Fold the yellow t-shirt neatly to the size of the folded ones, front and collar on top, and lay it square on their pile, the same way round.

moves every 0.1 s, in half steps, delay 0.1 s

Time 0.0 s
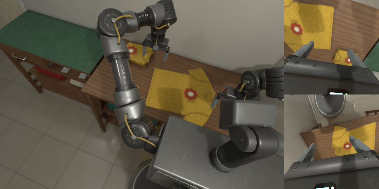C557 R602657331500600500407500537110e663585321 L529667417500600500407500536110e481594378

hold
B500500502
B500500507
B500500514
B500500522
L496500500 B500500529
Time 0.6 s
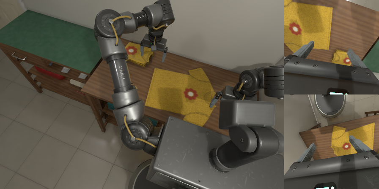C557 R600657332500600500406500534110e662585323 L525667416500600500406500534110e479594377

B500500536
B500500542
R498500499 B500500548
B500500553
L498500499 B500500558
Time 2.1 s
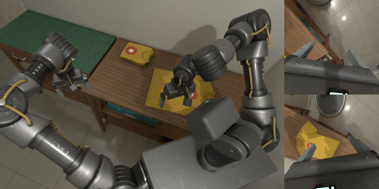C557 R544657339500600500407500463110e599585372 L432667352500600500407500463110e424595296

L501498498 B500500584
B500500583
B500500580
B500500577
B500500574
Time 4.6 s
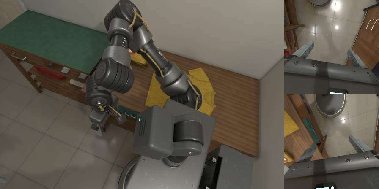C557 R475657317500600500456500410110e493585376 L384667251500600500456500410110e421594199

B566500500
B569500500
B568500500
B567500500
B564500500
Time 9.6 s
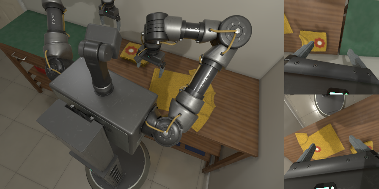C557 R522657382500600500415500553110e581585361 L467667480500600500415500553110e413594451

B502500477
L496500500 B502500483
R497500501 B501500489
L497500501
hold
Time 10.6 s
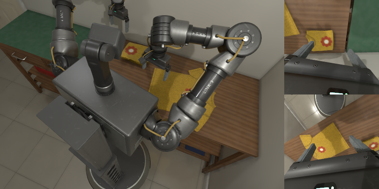C557 R527657380500600500419500559110e584585354 L476668480500600500419500559110e420594455

R554510494500514500500e530482446 L523502451500514500500e509468480
R566512493500516500490e534480436 L529504441500516500490e513472482
R582518493500520500500e536482428 L535508430500520500500e516482488
R592524492500522500495e545500436 L539512423500522500495e522490494
R599530492500526500500e547510441 L545516415498526499500e529494498
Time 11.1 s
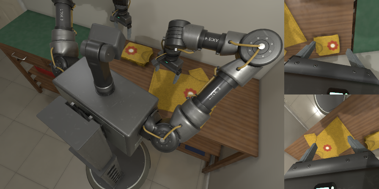C557 R543661378500600500428500569095e591580341 L483669466500600500428499569095e423588451

R603534492500528500495e548516444 L548522410498528499495e538496498
R605538493501530498500e549524450 L548528410500530500500
R601542493501530498495e549532459 L546532411500530500495
R598546493501530498500e538526462 L546536414498530499500
R595548494500530500495e533526466 L546538418498530499495
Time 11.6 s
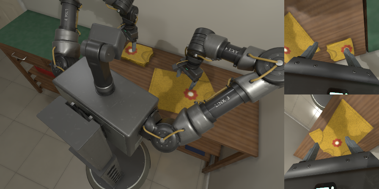C557 R568670376500600500447500585085e603585328 L494675444500600501447499585085e433586450

R588550495501530498500 L543542423498530499500
R584552494501530498494 L541544427498530499494
R581556495501530498500 L540548429498530499500
R578558496500530500495 L541550431500530500495
R571560496500528500500 L541552436500530500500
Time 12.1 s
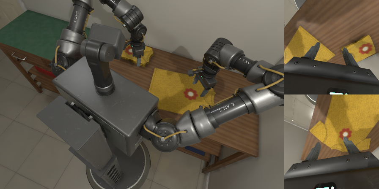C557 R590683375499600500471500596069e612595320 L505686425500600500470500596069e451590449

R567560494499528497495 L540552438500530500495e582526482
R565562495499530497500 L538556441498530499500e578530480
R559564497501530498495 L536556444498528499495
R555566496501530498500e519540495 L536558449498528499500
R552566497501530498495 L537558450500530500495
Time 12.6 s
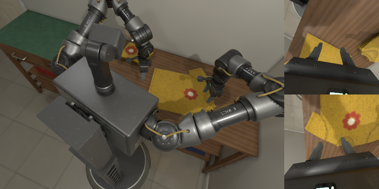C557 R606699374500600500495500600059e619607318 L515700410500600500495500600059e471597444

R549566498500528500500 L535560453501530498500
R544568500500526500500 L534562457501526498500
R538568498500520500500 L530564464500520500500
R531568499501514498497 L527566469500514500497
R523562499501510498500 L523562476498510499500e543548481
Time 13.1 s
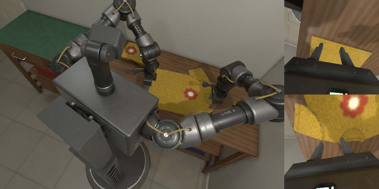C557 R617716373499600499517501599051e623618319 L523715400499600500517500599051e489609438

R516556500501508498500 L518556480499506497500
R512546500 L512546486501506498500
R509536500502504501500 L509538489
R507524499 L508526493500504500500
R503514499500502500500 L505516496
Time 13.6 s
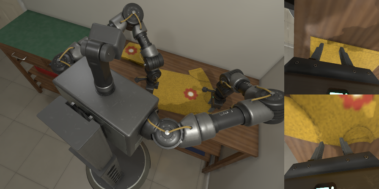C557 R621728373500600500522500597051e625626321 L527728396500600500522500597051e497619434

R500506500
hold
hold
L500500500
hold
R500502500 L500504500
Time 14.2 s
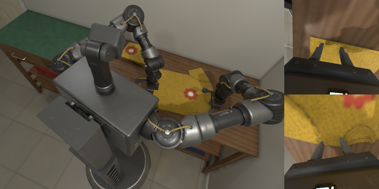C557 R621729373500600500523500597051e625628321 L527729395500600500523500597051e498621434

R502508501500502500500 L500510500
R502510501 L500514500
R500510500 L502516501
L502514501
L500510500
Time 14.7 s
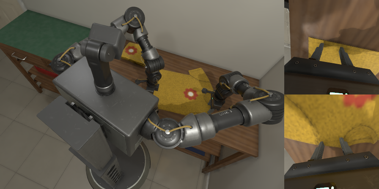C557 R621731373500600500523500597051e625629322 L528732396500600500523500597051e499624434

R500500500 L498508499
R500502500 L498506499
L498506499
R500502500 L500506500500500500497
R500502500 L500506500
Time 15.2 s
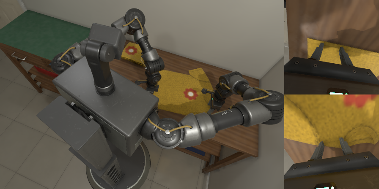C557 R621732373500600500523500597051e625629322 L527734395500600500523500597051e499626434

R500504500 L500506500
hold
hold
R500502500
hold
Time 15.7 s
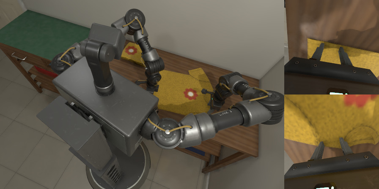C557 R621732373500600500523500597051e625630322 L528734395500600500523500597048e499626434

R500502500 L500504500500500500503
hold
hold
L500504500500500500497
hold
hold
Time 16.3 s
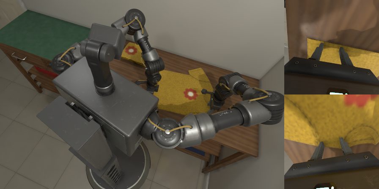C557 R621733373500600500523500597051e625630322 L528734395500600500523500597051e499626434

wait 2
R499504502
R500508500
R500510500 L500506500500500500503
R500508500
R500504500501500498497 L500504500
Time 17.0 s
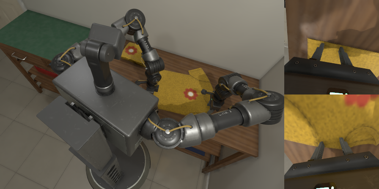C557 R621734373500600500523500597051e625631322 L528734395500600500523500597048e500626434

R500502500501500498509
R500504500 L499504502500500500497
L499506502
L500506500500500500490
hold
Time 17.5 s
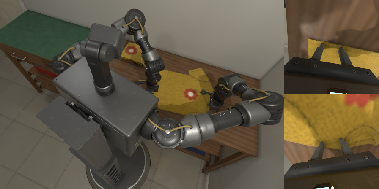C557 R621734373501600500523499597050e625631322 L528734395500600500523500597048e499626434

L500504500500500500510
hold
hold
R500504500
hold
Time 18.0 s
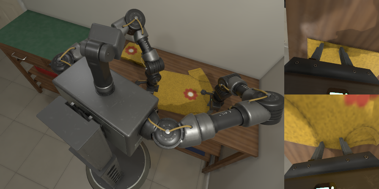C557 R621734373501600500524500597050e625631322 L528734395500600500523500597051e500626434

hold
R500504500499500502495 L499506502500500500494
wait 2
R500506500
R500506500500500500495 L499504502500500500495
hold
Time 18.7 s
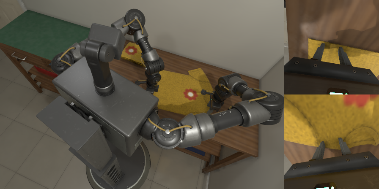C557 R621734373500600500523500597040e625631322 L527734395500600500523500597040e499626434

hold
R500504500 L502506501
R500504500500500500494 L502506501500500500495
hold
L499506502
R500506500
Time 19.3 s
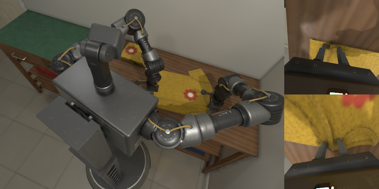C557 R621734373500600501523499597035e625631322 L528734395500600500523500597035e499626434

R500506500500500500495 L499504502500500500495
hold
L500506500
R501504498
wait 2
R500506500
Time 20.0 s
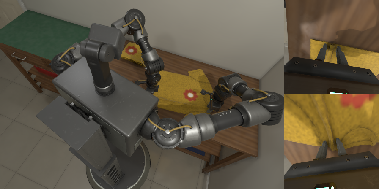C557 R621734373500600501523499597030e625631322 L528734395500600500523500597031e499626434

hold
hold
hold
hold
hold
hold
R501504498
hold
hold
R500506500
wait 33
R501504498499500502495 L499506502500500500494
hold
R502506501
hold
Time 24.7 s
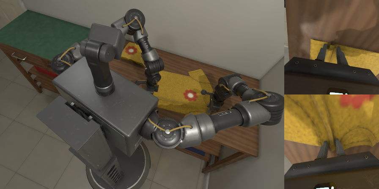C557 R621734373500600501523500597025e625631322 L527734395500600500523500597025e499626434

hold
hold
R500504500500500500495 L500504500500500500495
hold
L501506503
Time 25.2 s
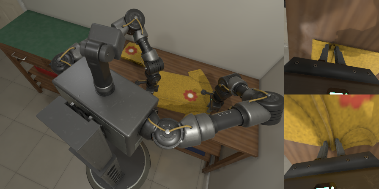C557 R621734373500600501523499597021e625631322 L527734395501600500523500597020e499626434

R501506498
R501506498498500499495 L499506502499500502495
hold
hold
hold
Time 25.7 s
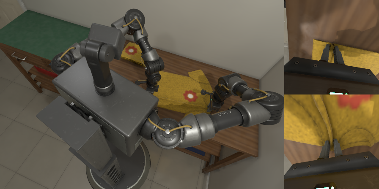C557 R621734373500600500523500597015e625631322 L527734395500600500523500597016e499626434

R502506501500500500495 L500506500500500500494
hold
hold
R501504498500500500497
L502506501500500500497
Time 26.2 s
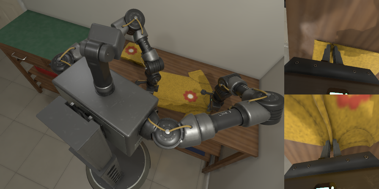C557 R621734373500600500523500597006e625631322 L527734395500600500523500597011e499626434

R501506498
L499504502
hold
L501506503
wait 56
L499504502
R502504501 L501502503
R502500501e502508497 L501500503
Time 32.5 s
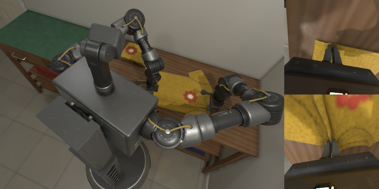C557 R621734373500600501523499597006e625631322 L527734395500600500523500597007e499626434

R501494503e502510497 L502492505
R503486504499500502495e501508498 L501484507
R502476508 L501476510500500500495
R501470510 L500472512
R503466515498500499500 L503468515
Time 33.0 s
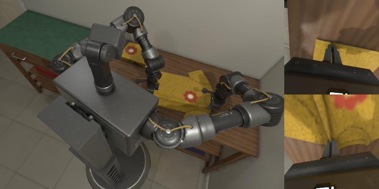C557 R622731374499600500523500597004e625632321 L528731397500600500523500597006e498624435

R506462522 L504462521
R508460527 L505460528
R507456532 L506458533
R508456534 L508458534
R509458537 L507456536502498501500
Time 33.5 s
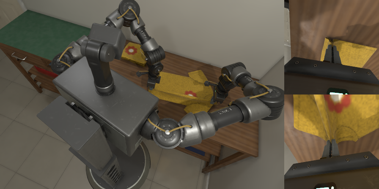C557 R623721381500600499523501597004e624627325 L529721403500600500523500597004e493617438

R510458540 L508458539
R508458539e480468532 L508458539e476464505
R507458536e480466532 L507460536e475466504
R509456537 L507458536e478468502
R509458537 L508458539
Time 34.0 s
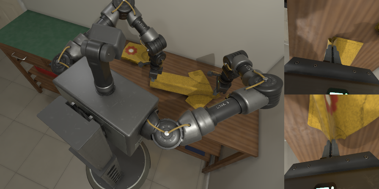C557 R625711390500600499523501597004e619620332 L531711412500600500522500597004e487608439

R511458538 L508458539
R509462537 L508460539
R508460539 L509460537
R507462536 L507464536
R508466534 L508468534
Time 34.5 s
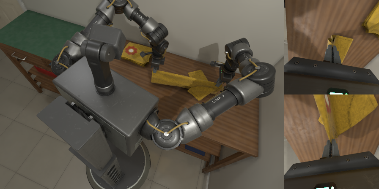C557 R628700399500600499523501597004e614615341 L534700422500600500522500597004e482602440

R508472530 L506472531
R506476526 L506476526
R505480519 L504480521
R503484515 L505484516
R503490511 L503490511
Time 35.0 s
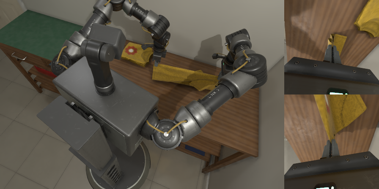C557 R629694406500600499523501597004e608612349 L535694429500600500522500597004e479599440

R501494507 L502494505
hold
hold
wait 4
R501500498 L499500497
R500502496 L498502495
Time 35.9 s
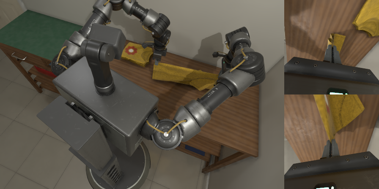C557 R629693407500600499523501597004e607612351 L535693430500600501522500597004e479598440

R499504490 L498504492
R496504486 L496506486
R496506482e511492476 L495508481498502499500e501498498
R494510478 L494510478
R492514473500498500500 L493512475
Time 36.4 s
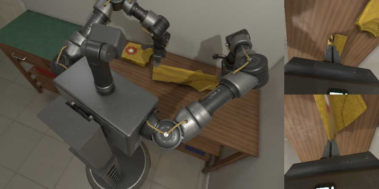C557 R629695404500600499523501597004e609612348 L535695427500600500523500597004e479598440

R493516471502498501500 L492516470
R493518468 L491520467
R493520468503500499500 L493520468
R492522470504500497500 L493522468503500499500
R492524473505500498500 L493524471505500498500
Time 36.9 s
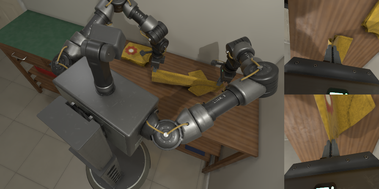C557 R627699397500600501522499597004e614612339 L533699419500600500523500597004e481600440

R492526473507500499500 L492526473507500499500
R495528472507500499500 L494528474507500499500
R494528474507500499500 L494528474505500498500
R494528474505500498500 L493530475506500497500
R493528475507500499500 L493530475508500498500
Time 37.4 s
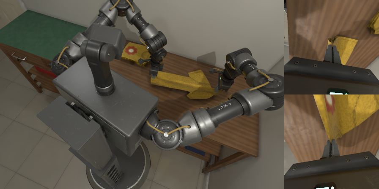C557 R626706390501600507522493597004e619616329 L532706413502600506523494597004e486603438

R493530475507500499500 L493530475507500499500e528512479
R494532474508500498500 L494530474507500499500e528510479
R494530474506500497500 L493530475505500498500
R494528474505500498500 L493528475506500497500
R493528475507500499500 L493528475508500498500
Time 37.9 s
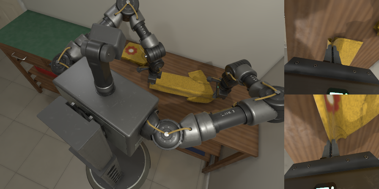C557 R624713384503599512522487597004e623620320 L530713406503599512523488597004e492607433

R493530475508500498500 L493528475508500498500
R494530474508500498500 L492530473507500499500
R496528475508500498500 L494530474507500499500
R495528476508500498500 L493528475508500498500e530530476
R493528475508500498500 L493528475508500498500e530540480
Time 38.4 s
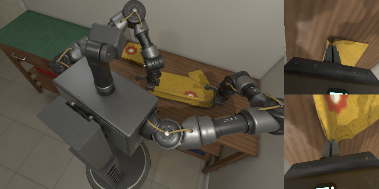C557 R623721378504598519522481596004e626626311 L528721400504598518523482596004e500612427

R491528474507500499500e509536455 L492528473508500498500e531540478
R492526473507500499500 L492526473508500498500e529542477
R493526471508500498500 L493526471508502498500e528548479
R495522472508500498500 L493524471507500499500
R492520473508500498500 L492522473507500499500
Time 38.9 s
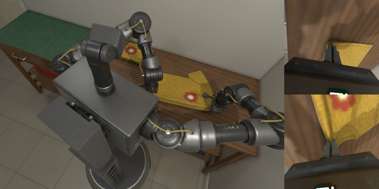C557 R621728371506597525522474594004e628633301 L527728393506597524523475594004e507622422

R493518475507500499500 L494518478507500499500e522526469
R494514478 L494514478505500498500e516534484
R496510482504500500500 L496510482504500497500e511542492
R496508486 L496508486503500499500e507546499
R497508489 L496506491503500499500e504540500
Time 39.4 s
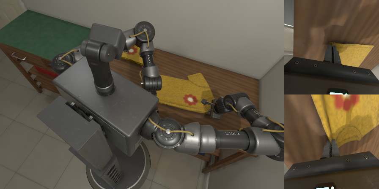C557 R620732366507595530521469593004e628638291 L526732388507596529522470593003e512633417

R498504495501500498500 L497504494e503528499
R499502497
hold
hold
hold
R500498500500502500514 L500498500502500501515
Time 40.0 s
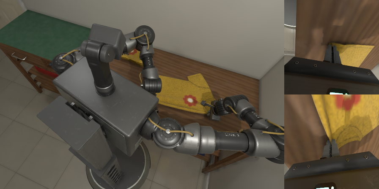C557 R619732365507595530521469593004e628638290 L525732387508595530522470593004e512636417

R500494500499502502532 L500498500502498501533
R500492500 L500496500
R500492500500500500527 L499494502500500500531
R499492502 L499490502
R499490502 L500488500
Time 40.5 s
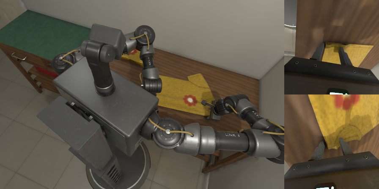C557 R620731365507595530522469593050e628638290 L525731387507595530522469592051e512636417

R499486502497500501500 L500486500497500501500e496480503
R499480502495500502500 L499482502495500502500e490468513
R500470504487500502500 L502472505487500502500e479452525
R500462512482500504500 L503462511482500504500e466444540
R502460529479500504500 L508460527481500505500e454450557
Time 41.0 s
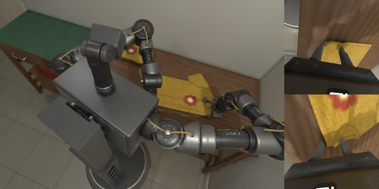C557 R620725366505597523523476594050e628633295 L526725388506597523523476594051e508626421

R508464543481500505500 L510466543481500505500
R512474560482500504500 L514474561482500504500
R517480572482500504500 L517480572482500504500
R517490576485500503500 L517490576485500503500
R517496576487500502500 L517498576487500502500
